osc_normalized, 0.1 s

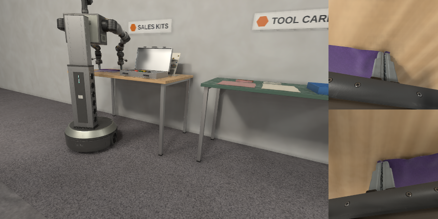R 633 -158 817, 11 0 -99, -99 0 -11, 2. L 634 157 817, 10 0 -99, 99 0 10, 2. Base. Camera -1816 -971 1007, 96 8 -28, 9 -100 4

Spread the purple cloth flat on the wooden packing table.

[-0.002, -0.001, -0.004, 0.000, 0.000, 0.000, 1.00, -0.002, 0.000, -0.003, 0.000, 0.005, 0.001, 1.00, 0.000, 0.000, 0.000]
